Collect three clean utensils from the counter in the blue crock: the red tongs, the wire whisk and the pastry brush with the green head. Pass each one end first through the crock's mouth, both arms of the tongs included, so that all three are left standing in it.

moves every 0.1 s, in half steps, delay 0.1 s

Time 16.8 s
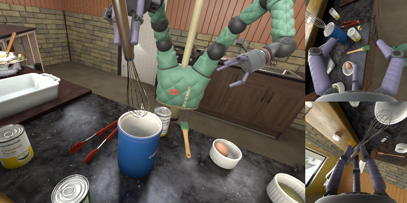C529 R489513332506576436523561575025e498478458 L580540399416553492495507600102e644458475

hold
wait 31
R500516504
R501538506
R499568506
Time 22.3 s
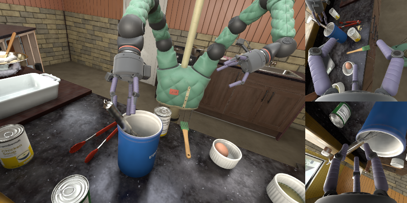C529 R489556335506577436523561575045e493483459 L580541399416553493495507600102e644458475

R486458566503498510500
R477482571508496519500
R469520575511494529500e493470535
R461548578512492537514e491476527
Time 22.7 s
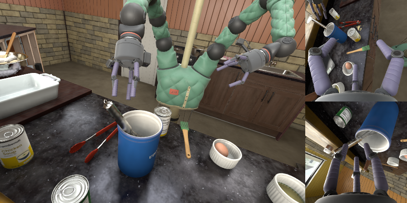C529 R486549347502578437518561577045e491473469 L580540399416553493495507600102e645458475

R462568580512488539500e490488523
R465576578512484539500
R471574571509482535500
R476574565508482535500
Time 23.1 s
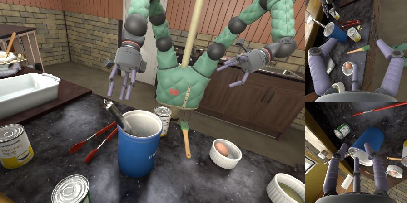C529 R480561360488581442499558582059e489471474 L580541399416553493495507600102e644458475

R482570558505480534500
R487568552505478534500
R489564547505478534500
R490560543503476534500
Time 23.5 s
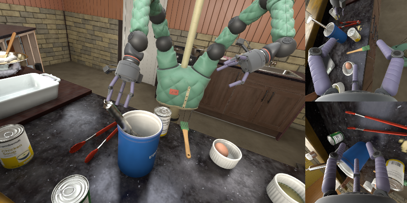C529 R477572368480580443481554582059e489473476 L580540399416553493495507600102e644458475

R492556539503476534500
R495554535501474534500
R497554528502472536500
R498552524502472536500
